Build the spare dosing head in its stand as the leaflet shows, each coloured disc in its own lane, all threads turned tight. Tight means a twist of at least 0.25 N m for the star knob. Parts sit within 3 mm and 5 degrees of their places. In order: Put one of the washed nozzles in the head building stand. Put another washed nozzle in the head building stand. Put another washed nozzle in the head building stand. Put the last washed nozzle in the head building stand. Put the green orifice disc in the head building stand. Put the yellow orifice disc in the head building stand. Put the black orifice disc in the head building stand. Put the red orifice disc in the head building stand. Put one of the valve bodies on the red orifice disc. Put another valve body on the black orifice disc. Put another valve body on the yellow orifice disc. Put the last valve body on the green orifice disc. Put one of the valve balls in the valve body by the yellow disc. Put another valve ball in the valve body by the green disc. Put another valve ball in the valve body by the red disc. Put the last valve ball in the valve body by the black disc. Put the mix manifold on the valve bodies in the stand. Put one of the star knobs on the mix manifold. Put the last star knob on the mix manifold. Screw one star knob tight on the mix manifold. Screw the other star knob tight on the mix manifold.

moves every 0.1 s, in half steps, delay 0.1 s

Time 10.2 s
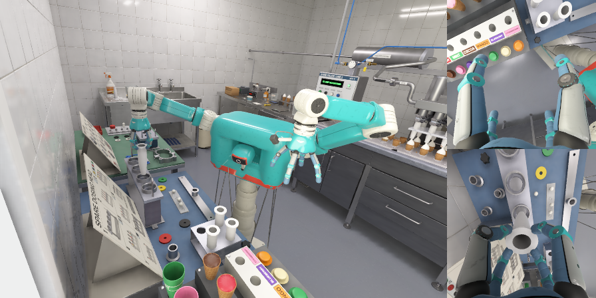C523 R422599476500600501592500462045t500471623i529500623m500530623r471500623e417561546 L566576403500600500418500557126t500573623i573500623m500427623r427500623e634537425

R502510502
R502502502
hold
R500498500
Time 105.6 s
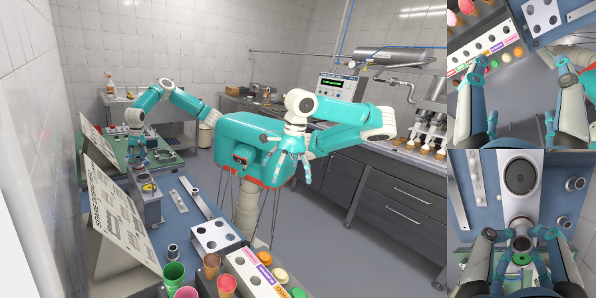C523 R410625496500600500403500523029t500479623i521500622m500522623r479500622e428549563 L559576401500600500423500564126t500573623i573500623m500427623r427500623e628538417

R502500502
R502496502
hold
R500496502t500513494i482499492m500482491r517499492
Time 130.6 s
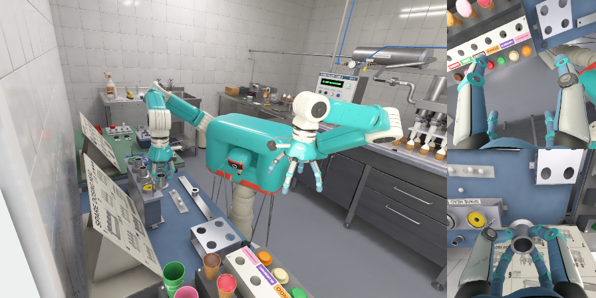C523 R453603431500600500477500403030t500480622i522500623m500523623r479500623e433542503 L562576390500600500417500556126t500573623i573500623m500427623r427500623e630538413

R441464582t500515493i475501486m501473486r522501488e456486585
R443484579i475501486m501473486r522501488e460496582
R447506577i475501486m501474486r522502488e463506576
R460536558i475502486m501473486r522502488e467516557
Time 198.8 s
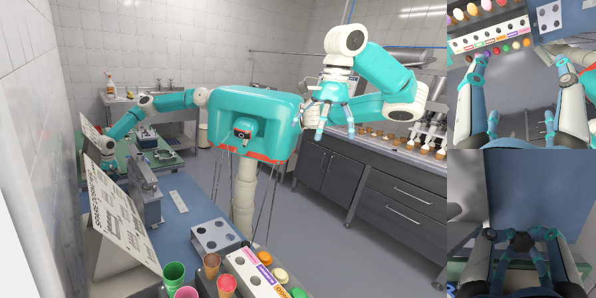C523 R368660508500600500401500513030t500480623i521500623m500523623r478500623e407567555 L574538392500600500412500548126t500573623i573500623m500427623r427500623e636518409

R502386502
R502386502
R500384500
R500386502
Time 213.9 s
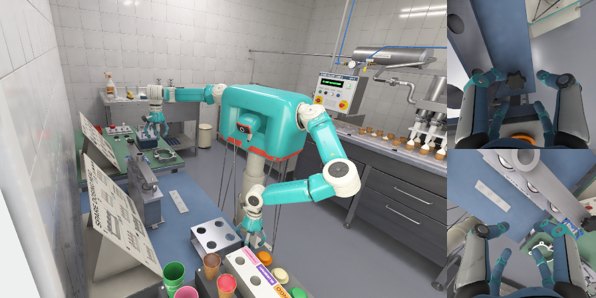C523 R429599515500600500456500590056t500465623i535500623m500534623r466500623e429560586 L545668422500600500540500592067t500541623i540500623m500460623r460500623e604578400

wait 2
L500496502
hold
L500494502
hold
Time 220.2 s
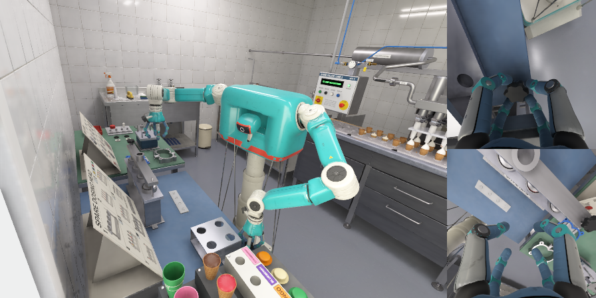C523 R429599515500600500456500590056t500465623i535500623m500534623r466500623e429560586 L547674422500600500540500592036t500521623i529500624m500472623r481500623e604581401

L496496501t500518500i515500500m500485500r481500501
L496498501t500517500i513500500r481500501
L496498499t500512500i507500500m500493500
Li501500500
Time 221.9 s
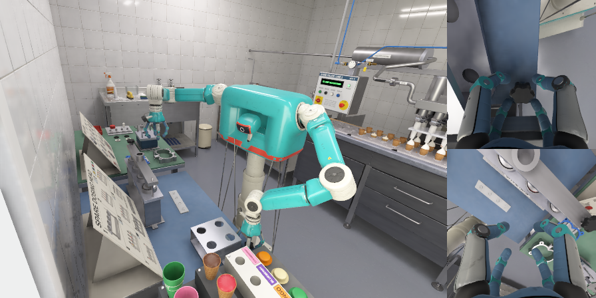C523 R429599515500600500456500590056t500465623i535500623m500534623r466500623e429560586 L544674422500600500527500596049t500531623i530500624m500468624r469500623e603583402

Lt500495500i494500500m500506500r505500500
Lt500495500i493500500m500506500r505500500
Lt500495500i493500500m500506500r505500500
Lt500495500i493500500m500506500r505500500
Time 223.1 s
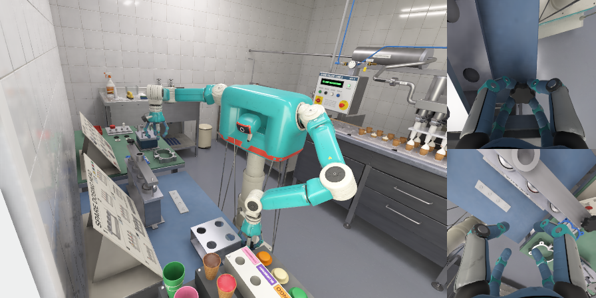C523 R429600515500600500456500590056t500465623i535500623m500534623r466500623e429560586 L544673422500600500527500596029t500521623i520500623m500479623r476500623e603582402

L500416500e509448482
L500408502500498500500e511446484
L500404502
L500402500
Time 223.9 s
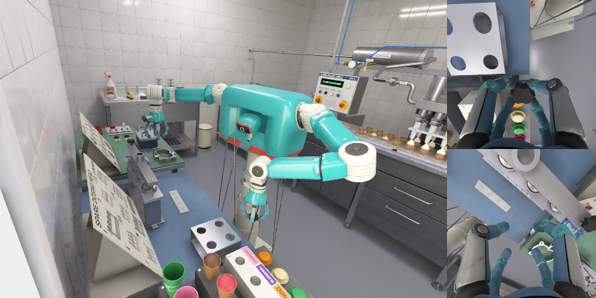C523 R429600515500600500456500590056t500465623i535500623m500534623r466500623e429560586 L544636422500600500526500596029t500521623i520500623m500479623r476500623e609560396

L500454500
L500476500
hold
hold
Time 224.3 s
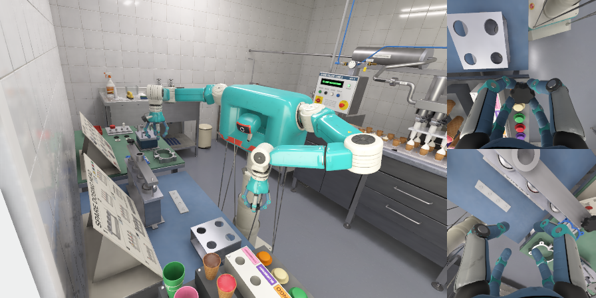C523 R429600515500600500456500590056t500465623i535500623m500534623r466500623e429560586 L544626422500600500526500596029t500521623i520500623m500479623r476500623e610554395

L502498502 B500500499
B503500490
B509500474
L498498500 B514499457
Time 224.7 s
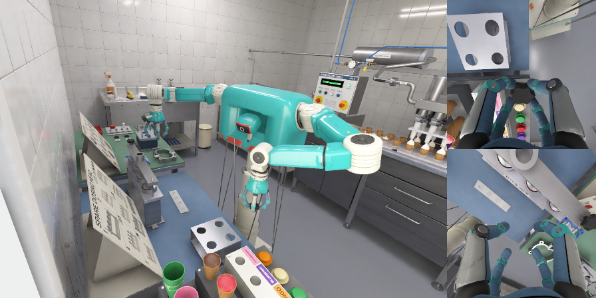C523 R428599518500600500459500591056t500465623i535500623m500534623r466500623e429560588 L541626421500600500529500596029t500521623i520500623m500479623r476500623e605554393

R498500500 L494498499 B518498443
R498500502 B521497438
B521495441
B519493454
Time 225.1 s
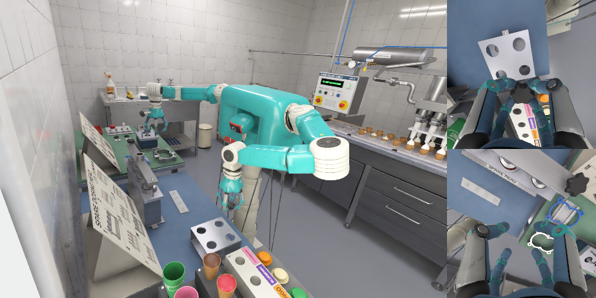C523 R422600538500600500478500598056t500465623i535500623m500534623r466500623e439560607 L513626421500600500548500588029t500521623i520500623m500479623r476500623e570554380

B516491470
B511489490
R502496498 L506498499 B504488504
L508496501
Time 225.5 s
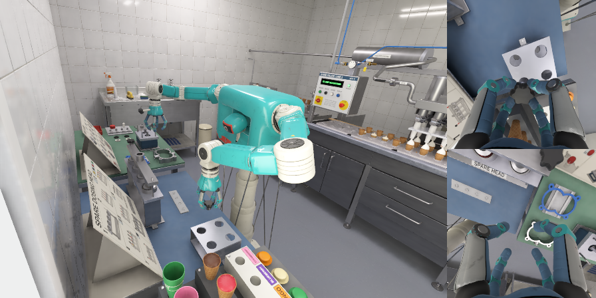C523 R419600543500600500485500599056t500465623i535500623m500534623r466500623e441560611 L502626420501600500554500584029t500521623i520500623m500479623r476500623e557554376

hold
hold
hold
hold
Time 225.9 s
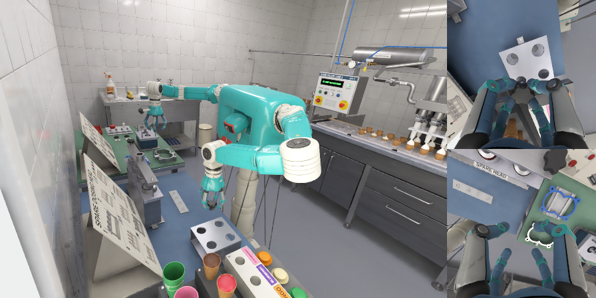C523 R419599543500600500484500599056t500465623i535500623m500534623r466500623e440560611 L503626421500600500553500585029t500521623i520500623m500479623r476500623e558554376

hold
hold
hold
hold
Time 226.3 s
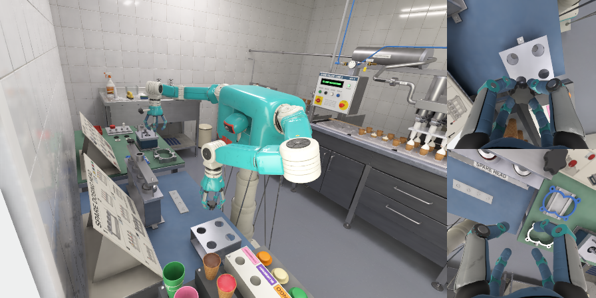C523 R420599543500600500484500599056t500465623i535500623m500534623r466500623e440560611 L503626421500600500553500585029t500521623i520500623m500479623r476500623e558554376

L492488503500484500500i480500491m500520490 B500500500
L485478509500464500500
L476476512500444500500
R500498498 L468476514500428500500
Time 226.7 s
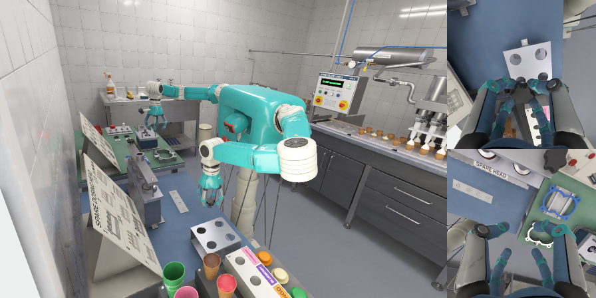C523 R420599544500600500485500599056t500465623i535500623m500534623r466500623e441560611 L500623422500600500531500595029t500521623i520500623m500479623r477500623e555554377

L462476515500422500500
L462478515498420500500
L462478515498418500500
L462478517500416502500
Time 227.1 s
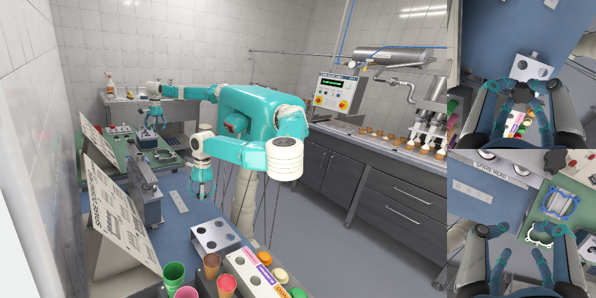C523 R420599543500600500485500599056t500465623i535500623m500534623r466500623e440560611 L492619425500600500479500598029t500521623i520500623m500479623r477500623e549555379

L462480517500418502500
L462482515498418500500e460496517
L462480515498418500500
L462480517500418500500
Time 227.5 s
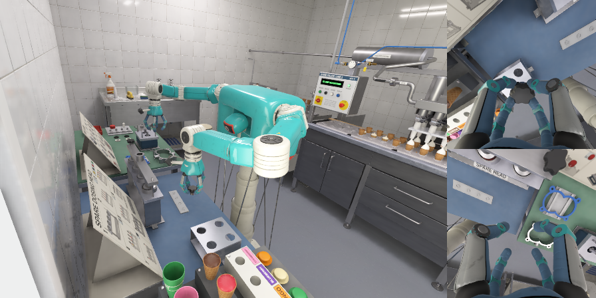C523 R419599543500600500485500599056t500465623i535500623m500534623r466500623e440560611 L483615429500600500421500561029t500521623i520500623m500479623r477500623e539555383

L462480517500418500500
L462480515500416500500
L462482515498418502500
L462482517498418502500
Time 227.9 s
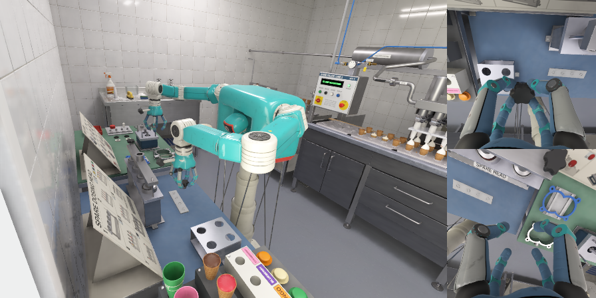C523 R419599543500600500485500599056t500465623i535500623m500534623r466500623e440560611 L475611432500600500401500511029t500521623i520500623m500479623r477500623e533555386

L462482517500418500500
L462480515500418500500
L462480515500418500500
L462482517500418502500
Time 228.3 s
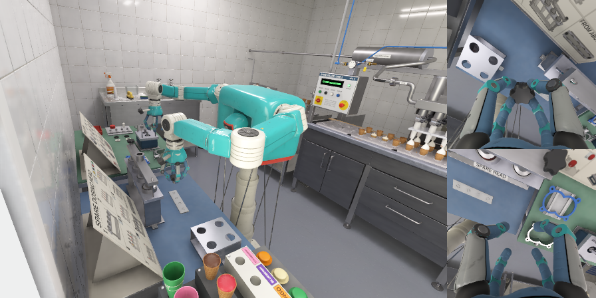C523 R419599543500600500484500599056t500465623i535500623m500534623r466500623e440560611 L465607435500600500416500445029t500521623i520500623m500479623r477500623e524555393

L462482517498418502500
L462482517498418500500
L460482517500416500500
L460482517500418500500
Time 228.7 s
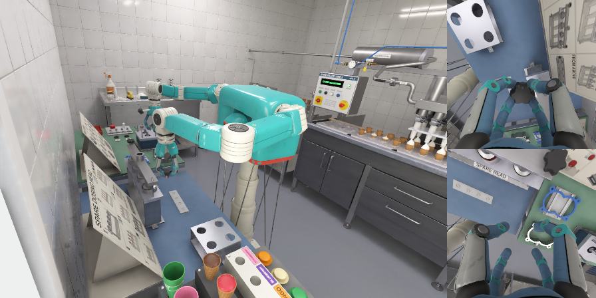C523 R419599543500600500484500599056t500465623i535500623m500534623r466500623e440560611 L458605439500600500457500410029t500521623i520500623m500479623r477500623e519554397

R503498504 L462482517500418500500
L462482517500418502500
L462484515498418502500
L464486515498420500500
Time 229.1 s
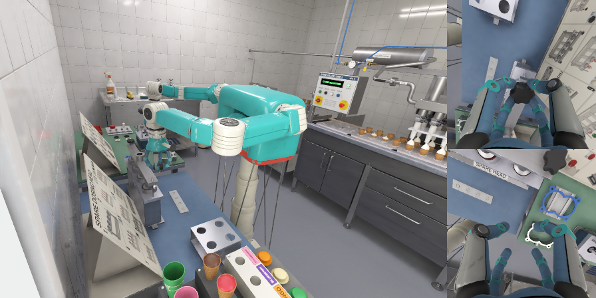C523 R419600543500600500484500599056t500465623i535500623m500534623r466500623e440560611 L449601442500600500517500401029t500521623i520500623m500479623r477500623e513552404

L468490514500428500500
L472496513500438502500
R502496500 L483508509500460502500
L492518503500480500500
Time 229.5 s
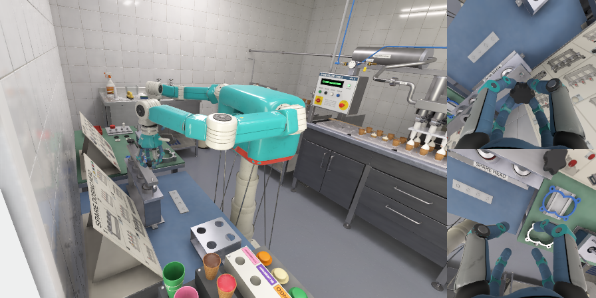C523 R419600543500600500484500599056t500465623i535500623m500534623r466500623e440560611 L442601445500600500564500423029t500521623i520500623m500479623r477500623e507552412

L500516500
L502506500i480501490r519501492
L502502502
hold
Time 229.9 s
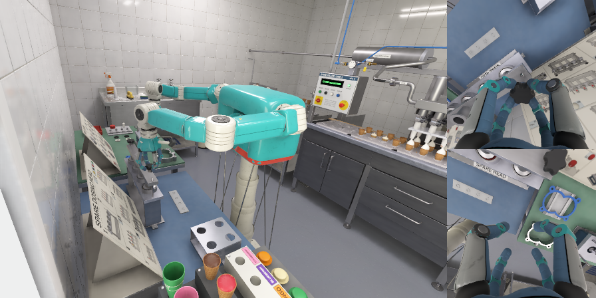C523 R419599543500600500484500599056t500465623i535500623m500534623r466500623e440560611 L442604445500600500566500425029t500521623i520500623m500479623r476500623e507553413

hold
hold
L506512501
L510526500
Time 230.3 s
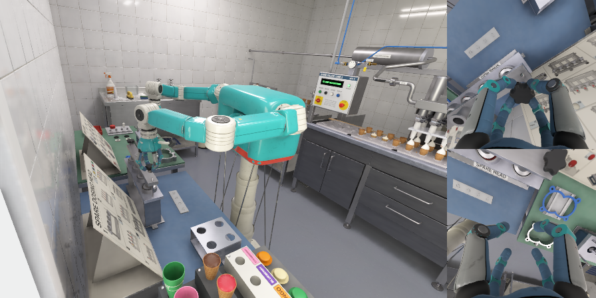C523 R419599543500600500484500599056t500465623i535500623m500534623r466500623e440560611 L442604445500600500566500425029t500521623i520500623m500479623r476500623e507553413

L510526500
L506520501
L502516500
L500512502
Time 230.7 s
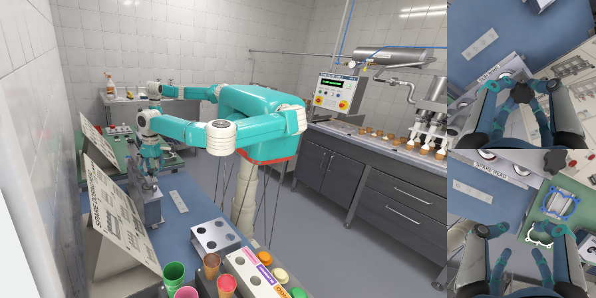C523 R419599543500600500484500599056t500465623i535500623m500534623r466500623e440560611 L443610445500600500566500425029t500521623i520500623m500479623r476500623e508556412

L502504502
hold
hold
hold
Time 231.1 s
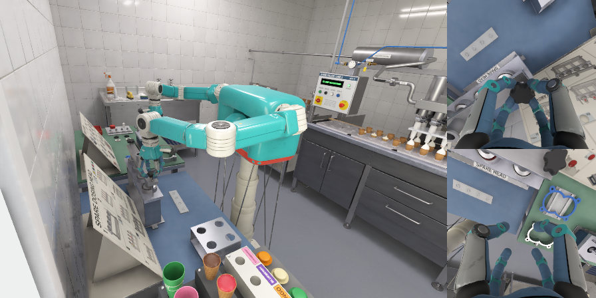C523 R419599543500600500484500599056t500465623i535500623m500534623r466500623e440560611 L443612445500600500566500425029t500521623i520500623m500479623r476500623e508557412

hold
hold
hold
hold
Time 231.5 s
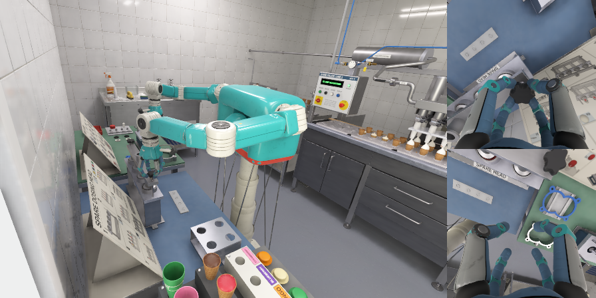C523 R419599543500600500484500599056t500465623i535500623m500534623r466500623e440560611 L443612445500600500566500425029t500521623i520500623m500479623r476500623e508557412

L502500500
L500504498500510500500
L500504500500548500500
L502500500500588500500
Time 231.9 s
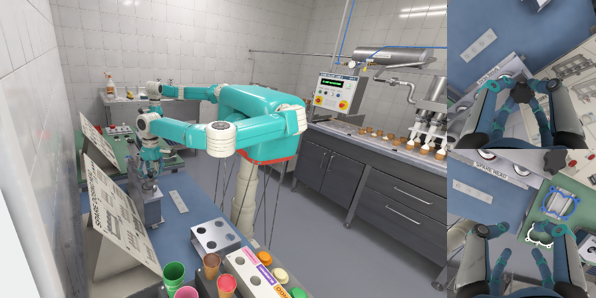C523 R420599543500600500484500599056t500465623i535500623m500534623r466500623e440560611 L443613445500600500554500416029t500521623i520500623m500479623r477500623e508558412

L500498500500606500500
L500498500500610500500
L500498502500610500500
L500498502500610500500
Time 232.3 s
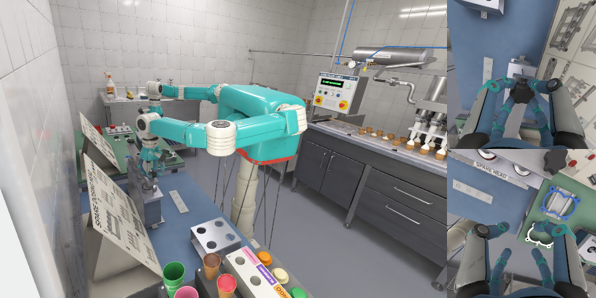C523 R420599543500600500484500599056t500465623i535500623m500534623r466500623e440560611 L443613444500600500477500403029t500521623i520500623m500479623r477500623e508556412

L500498502500610500500
L500498502500612500500
L501498504502612500500
L501498504502610500500
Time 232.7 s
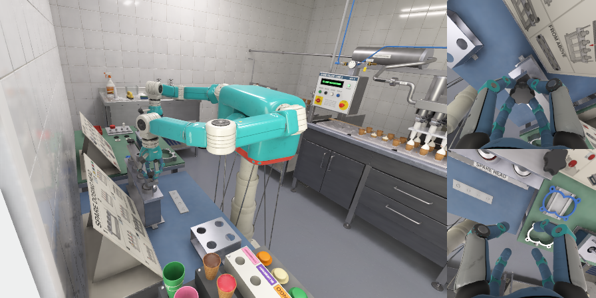C523 R419599543500600500484500599056t500465623i535500623m500534623r466500623e440560611 L443613444500600500413500451029t500521623i520500623m500479623r477500623e508555412

L501498504500612500500
L501498506500610500500
L503498506500610500500
L503498506502612500500
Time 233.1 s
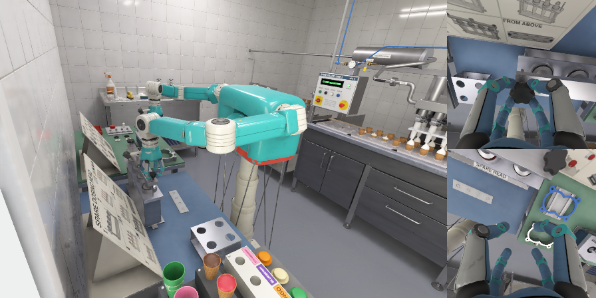C523 R419599543500600500484500599056t500465623i535500623m500534623r466500623e440560611 L442613444500600500405500530029t500521623i520500623m500479623r477500623e508555412

L503498506502612500500
L505496505500610500500
L505496505500610500500
L505498503500610498500i479501490m500521489r518501493
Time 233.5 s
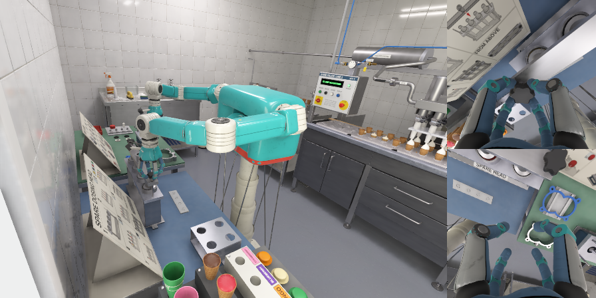C523 R419600543500600500484500599056t500465623i535500623m500534623r466500623e440560611 L442613444499600500449500586029t500521623i520500623m500479623r477500623e508554412

L505496503500610498500
L505496503500610500500
L507498503502610500500
L507496503500610500500
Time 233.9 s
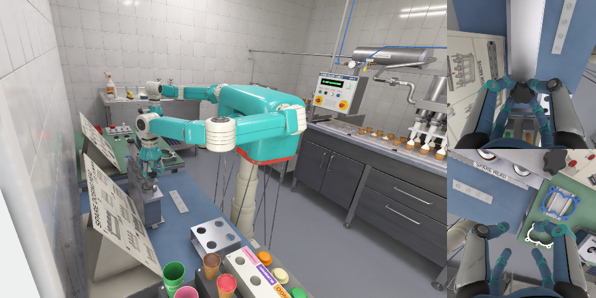C523 R419599543500600500484500599056t500465623i535500623m500534623r466500623e440560611 L442613445499600500538500592029t500521623i520500623m500479623r477500623e508554412

L506496501500610498500
L506496501500612498500
L504496501500612500500
L504496499500610500500
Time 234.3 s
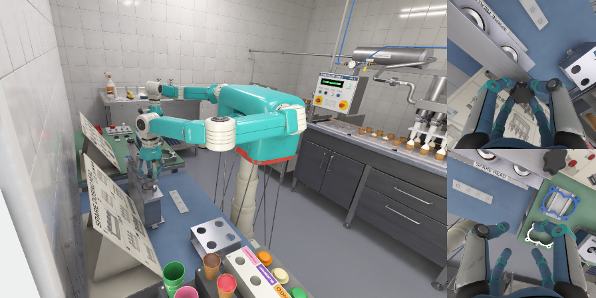C523 R419600543500600500484500599056t500465623i535500623m500534623r466500623e440560611 L442613445500600500594500534029t500521623i520500623m500479623r477500623e507553412

L504496499500610500500
L504496499500602500500
L504496499500564500500i479501490r519501492
L502496500500524500500
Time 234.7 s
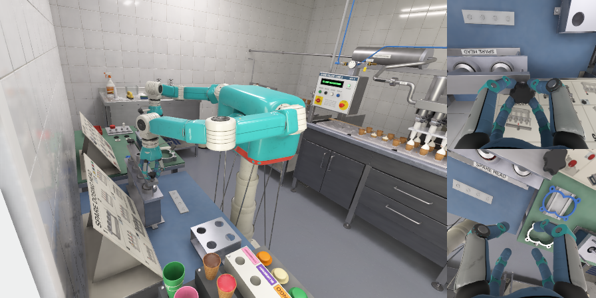C523 R419599543500600500484500599056t500465623i535500623m500534623r466500623e440560611 L443613445500600501595500470029t500521623i520500623m500479623r477500623e508553412

hold
hold
R500492500500484500500 L502496500500498500500t500490496i484501493m500516493r514501495
R495488497500464500500 L502496500500496500500t500496499i494500498m500506498r505500499
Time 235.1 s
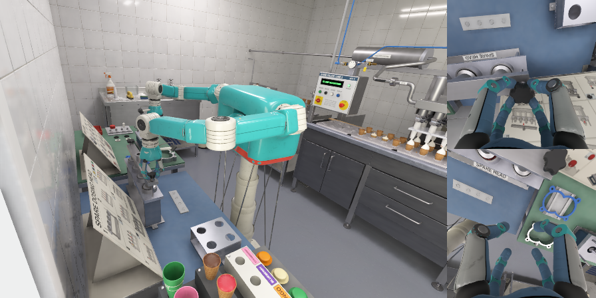C523 R419599543500600500480500598056t500465623i535500623m500534623r466500623e440560611 L443613445500600501594500466029t500521623i520500624m500479623r477500623e507553412

R491488494500444500500e495480495 L502496500500486500500t500501500i501500500m500499500r499500500
R489492494500428502500e495476495 L502496500498472500500t500502500i502500500m500498500r498500500
R487492494500422502500e494484491 L502498500498440500500t500503500i503500500m500497500r497500500
R487496494500420500500 L502498502500410500500t500504500i503500500m500496500r496500500
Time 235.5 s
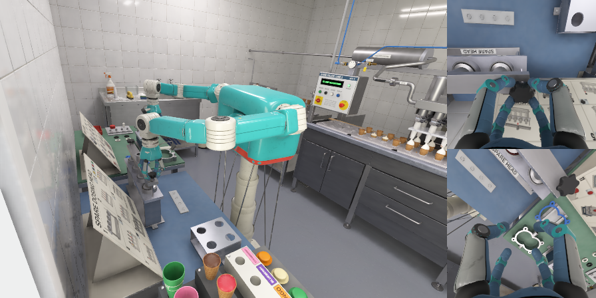C523 R417598542500600500436500577056t500465623i535500623m500534623r466500623e439556609 L443613445500600500600500490034t500524623i524500624m500476624r474500624e507553412

R486496492500418500500 L502498502500396500500t500505500i508500499m500494500r494500500
R486496492500418500500 L502498500500394500500t500504500i507500499r497500500
R486496492500418502500 L502496500500392502500t500503500i504500499
R487498494500418502500 L502496502500392502500
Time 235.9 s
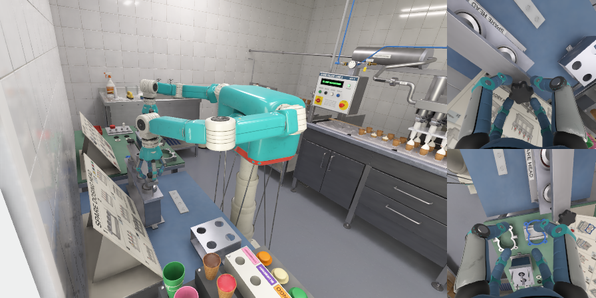C523 R413597540500600500406500533056t500465623i535500623m500534623r466500623e438556607 L443613445500600500583500556044t500528623i530500623m500471624r470500624e507553412

R487498494500418500500 L502498502500392500500
R486498492500418500500 L502498502500392500500
R486498492500418500500 L500496502500394500500e498510502
R486496492500418502500 L502496502500392500500
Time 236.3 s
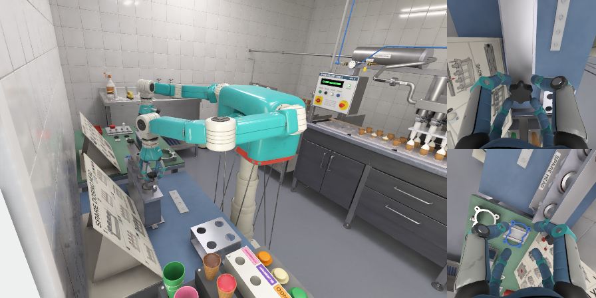C523 R410598538500600500406500465056t500465623i535500623m500534623r466500623e437556604 L442613445500600500507500600046t500529623i530500623m500470624r470500624e508554412

R486496492498418502500 L502498502500392500500
R487498494500418500500 L502496500498392500500
R487500494500418500500 L502498500498392500500
R486500492500418502500 L502498500498394500500
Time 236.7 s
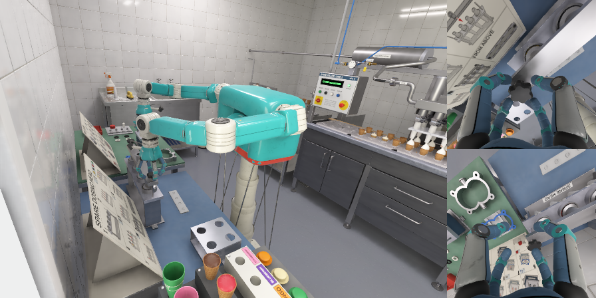C523 R407598537500600500438500422056t500465623i535500623m500534623r466500623e436556602 L443613445500600500441500580046t500529623i530500623m500470624r470500624e508554412

R486498492500418502500 L502498502500392502500
R487498494500416500500e496492489 L502496502500392502500
R487498494500418500500 L502496500500392500500
R486498492500418502500 L502498502500392500500
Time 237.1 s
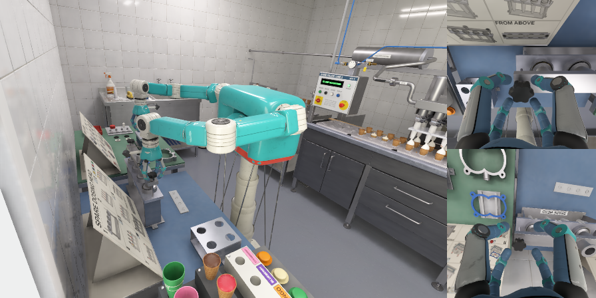C523 R403598535500600500502500400056t500465623i535500623m500534623r466500623e435555599 L443613444500600500400500503046t500529623i530500623m500470624r470500624e508555412

R486500492500418502500 L502498502500392500500
R487500494500418500500 L502496500500392500500
R489498494500418500500 L502496500500392500500
R488498492500418502500 L500498502500394500500
